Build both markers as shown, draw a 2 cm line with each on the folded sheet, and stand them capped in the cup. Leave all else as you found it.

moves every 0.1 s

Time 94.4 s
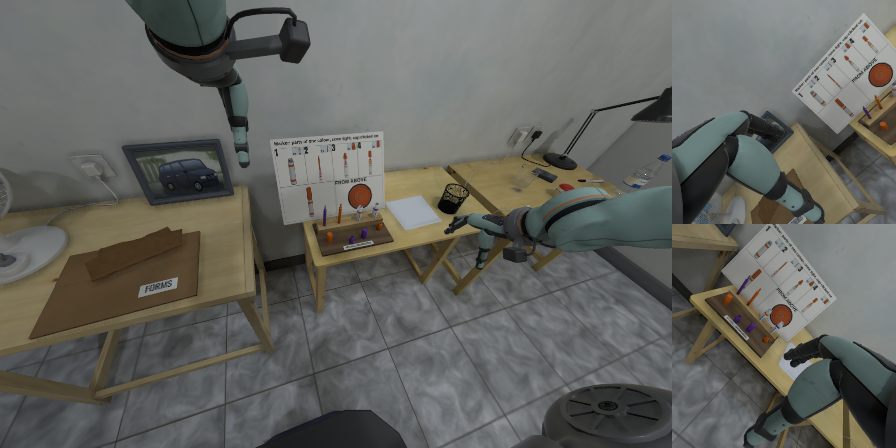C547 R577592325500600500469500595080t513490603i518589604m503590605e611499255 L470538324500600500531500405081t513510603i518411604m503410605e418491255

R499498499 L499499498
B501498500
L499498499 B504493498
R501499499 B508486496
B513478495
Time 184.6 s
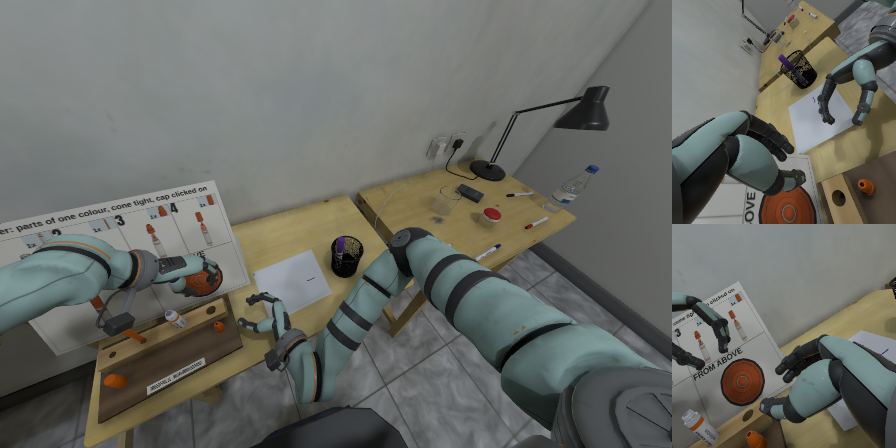C548 R460627298404524516516500599031t513517605i518561605m503561605e543581310 L436612303501600502432502427022t513477604i518444605m504443605e374564229

L454499474499504500500
L454499474499505500500
L454499475499505501500
R501498500 L457499476499504501500
L461499479499503500500
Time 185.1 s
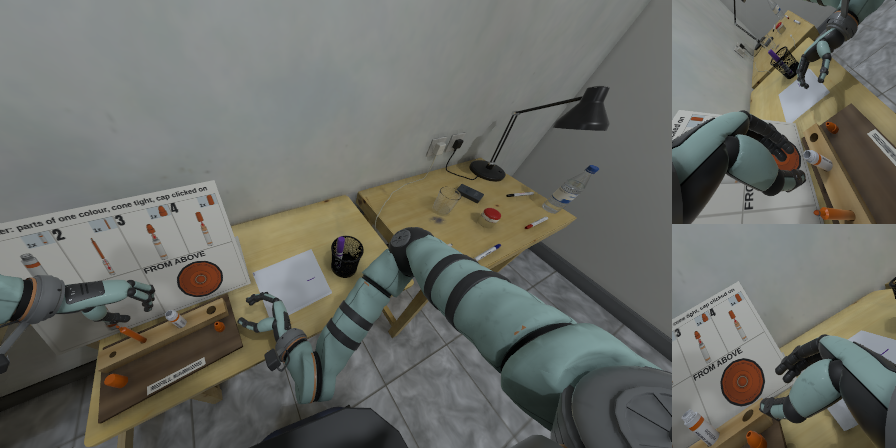C548 R460627298404524516516500599031t513517605i518561605m503561605e543581310 L411612289500600501426501433022t513477604i518444605m504443605e369552207

L474503486499502500500
L487507492499502500500
L496505497
hold
hold
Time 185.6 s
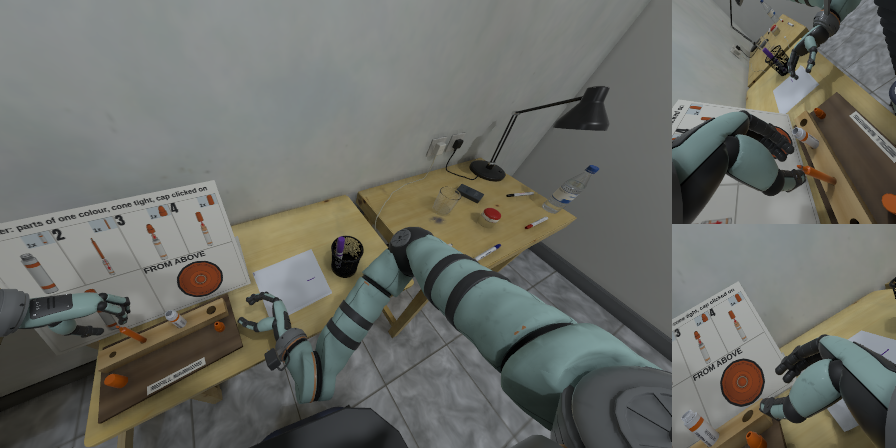C548 R460627298404524516516500599031t513517605i518561605m503561605e543581310 L404614285501600500424501435022t513477604i518444605m504443605e369550203

hold
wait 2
L502498500
R502499499
hold
hold
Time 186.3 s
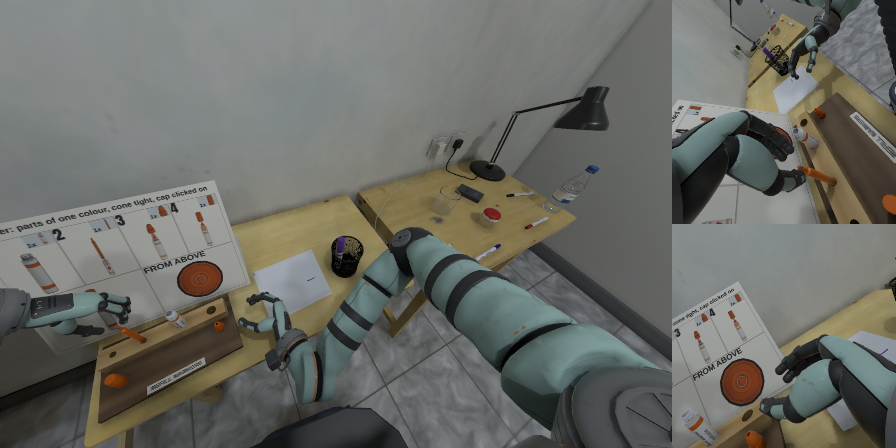C548 R460627298404525516516500599031t513517605i518561605m503561605e543581310 L404614286501600500424501435022t513477604i518444605m504443605e369551204

hold
L502505500500500501500
L502511500
L501515500
L501516500
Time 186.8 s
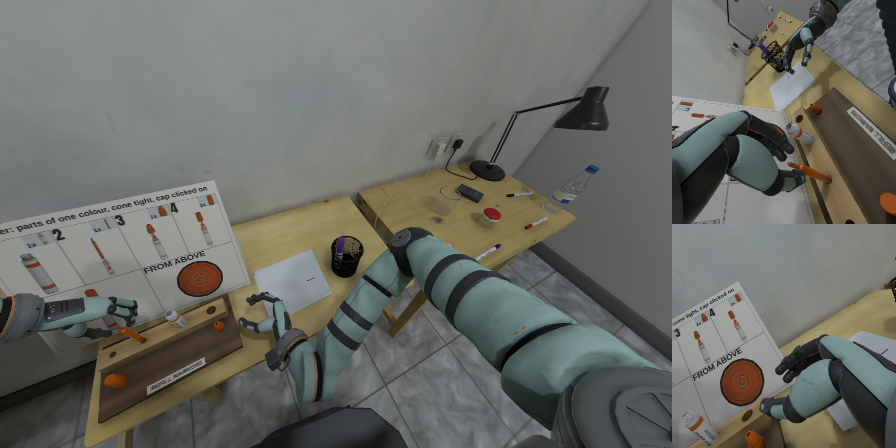C548 R460627298404525516516500599031t513517605i518561605m503561605e543581310 L404620286500600500424500435022t513477604i518444605m504443605e369554204

L501514499
L501510499
L501505499
hold
hold
L502498500t500497500i500503500m500503500
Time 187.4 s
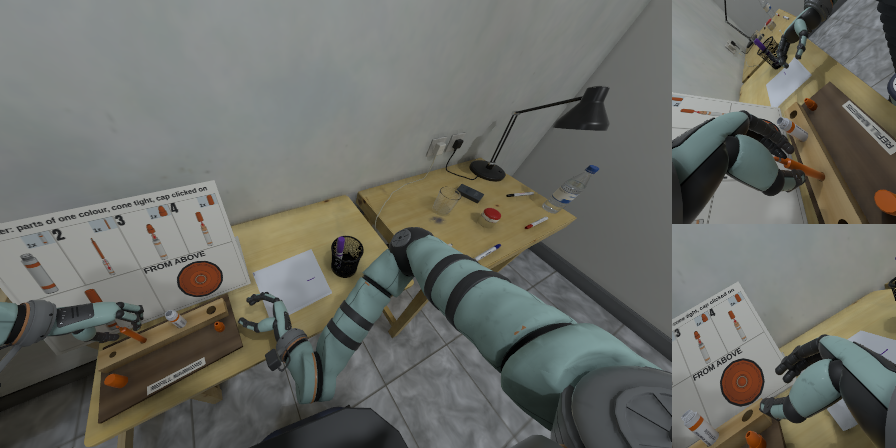C548 R460627298404524516516500599031t513517605i518561605m503561605e543581310 L404624286500600500424500435022t513477604i518444605m504443605e370557205

Lt500495500i500505500m500505500
Li500505500m500505500
L501498499t500496500i500506500m500505500
Lt500496500i500506500m500505500
Lt500496500i500506500m500505500
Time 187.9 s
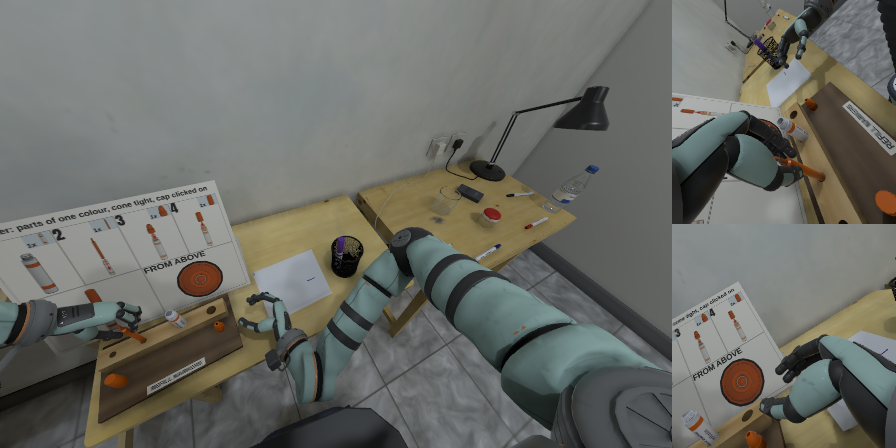C548 R460627298404524516516500599031t513517605i518561605m503561605e543581310 L404624286500600500424500435009t513472604i518451606m504450606e370557205

Lt500496500i500506500m500505500
Lt499500500i500506500m500506500
Lt500498499i500502499m500501499
Li500501499
Li500499499
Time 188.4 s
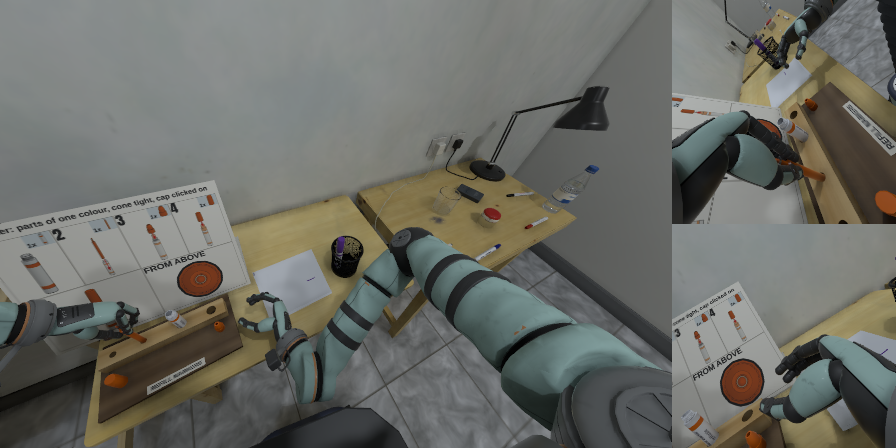C548 R460627298404524516516500599031t513517605i518561605m503561605e543581310 L404624286500600500424500435005t513472605i518457606m504454605e370557205

Li500498499
hold
hold
hold
L501492499
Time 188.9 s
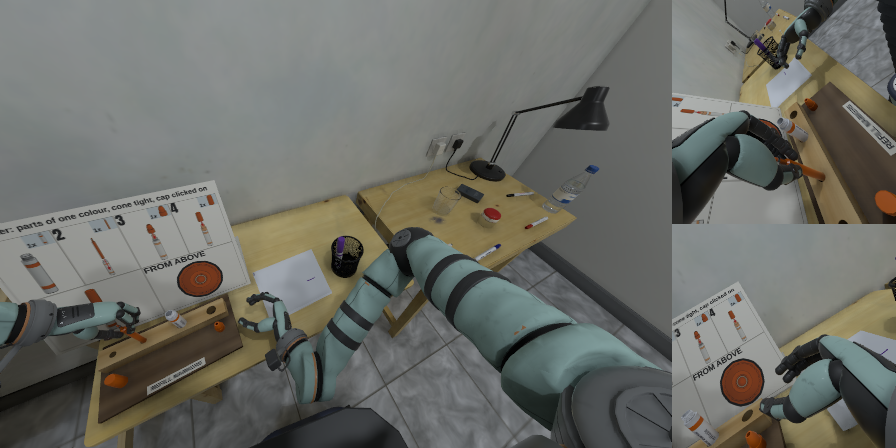C548 R460627298404524516516500599031t513517605i518561605m503561605e543581310 L404624286500600500424500435005t513471604i518454605m504453605e370557205

L501484499
R501498500 L501478500
L501474500
L503467501
L507462503500501500500
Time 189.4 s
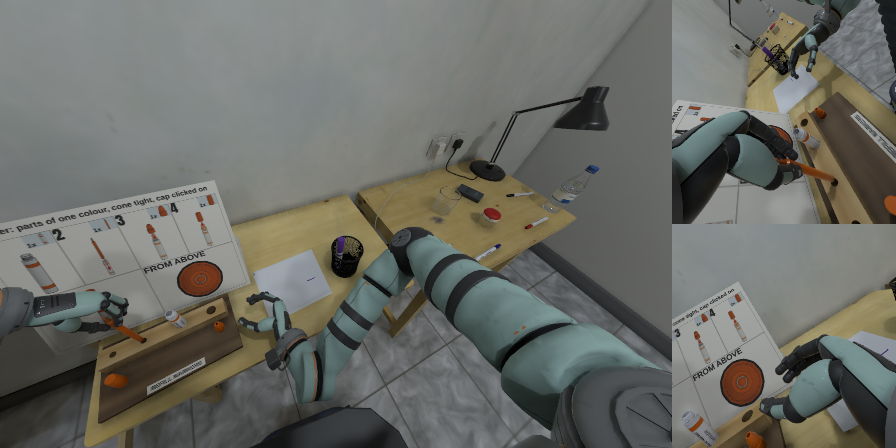C548 R460627298404524516516500599031t513517605i518561605m503561605e543581310 L404614286500600500424500435005t513471604i518454605m504453605e369550204

L514461507500502500500
L522466512500503500500
L528479516500504500500
L529491517500505500500
L523497513500504500500
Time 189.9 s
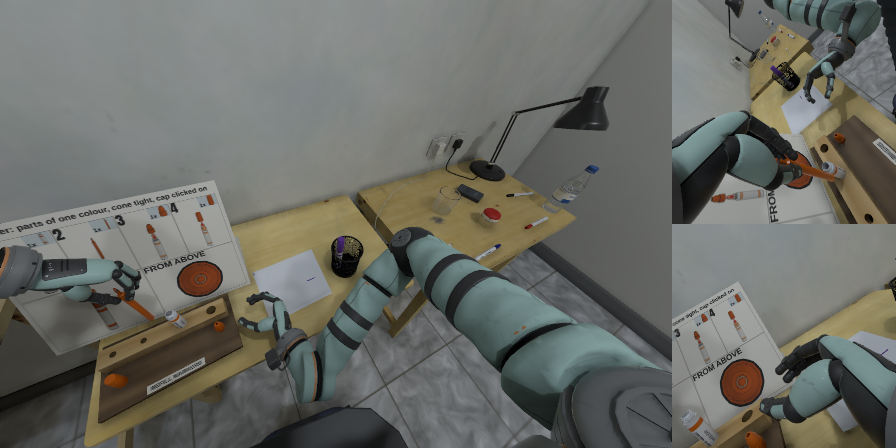C548 R460627298404524516516500599031t513517605i518561605m503561605e543581310 L416598293499600500420500440005t513471604i518454605m504453605e370550214

L515498507501502500500
L508498502501501500500
hold
hold
hold
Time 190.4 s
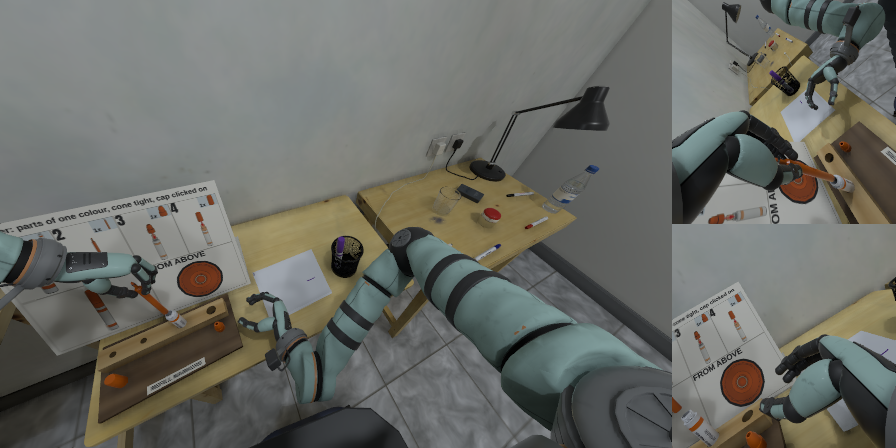C548 R460627298404524516516500599031t513517605i518561605m503561605e543581310 L420598295500600500419500441005t513471604i518454605m504453605e370552217

L501501499502500501500
L502503498504500502500
L502503498
L502503498
L501503499501500500500
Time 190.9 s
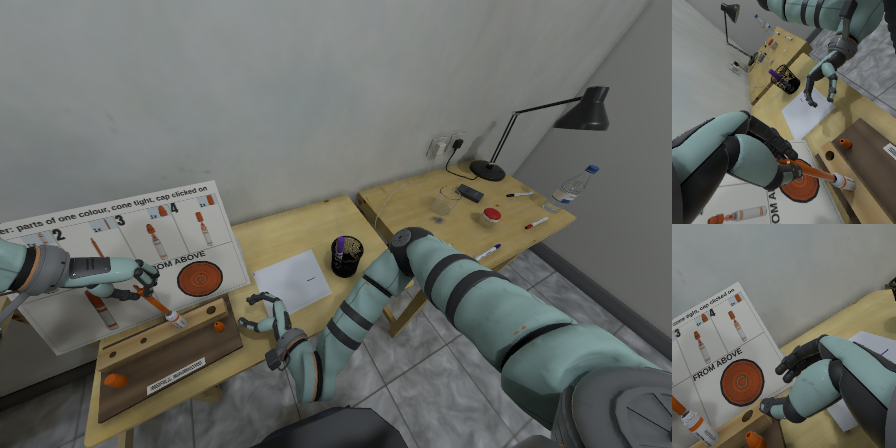C548 R460627298404524516516500599031t513517605i518561605m503561605e543581310 L420601295498600504419501441005t513471604i518454605m504453605e370553216

L501503500
L501503500
L501503499
hold
hold
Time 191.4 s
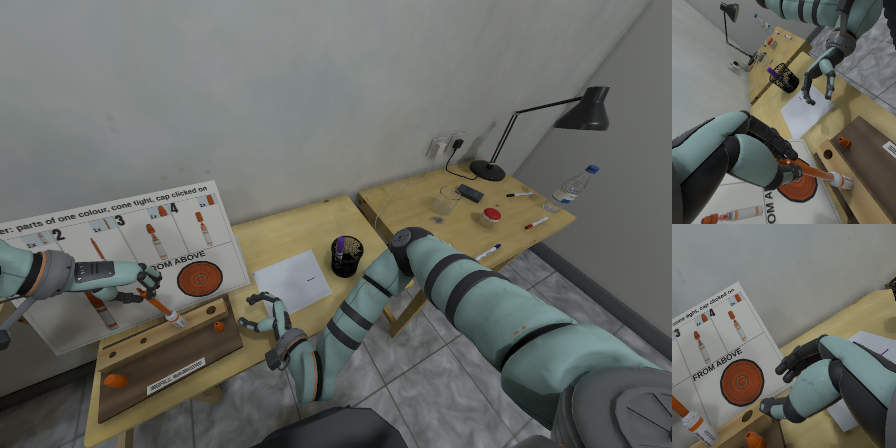C548 R460627298404524516516500599031t513517605i518561605m503561605e543581310 L420603295498600505419501442005t513471604i518454605m504453605e370554215

hold
L501506499
L502515499
L502522499
L501527499
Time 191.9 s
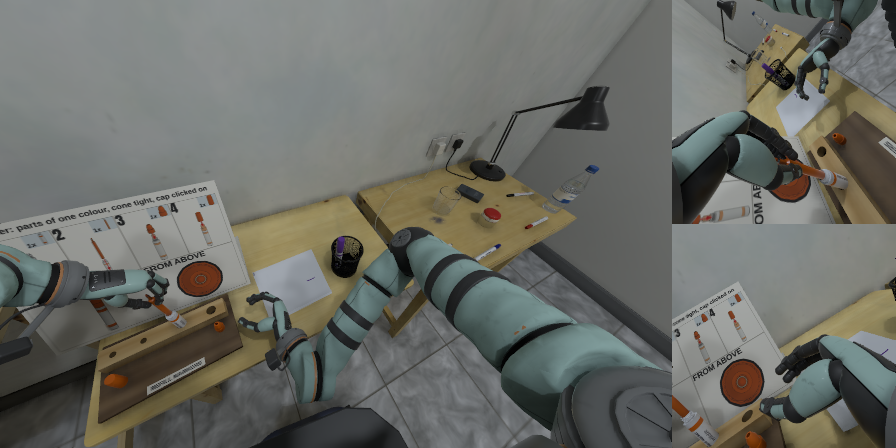C548 R460627298404525516516500599031t513517605i518561605m503561605e543581310 L420611295498600505419501442005t513471604i518454605m504453605e370558215

L501529499
L501527499
L502520499
L501512499
L501505499t500499500
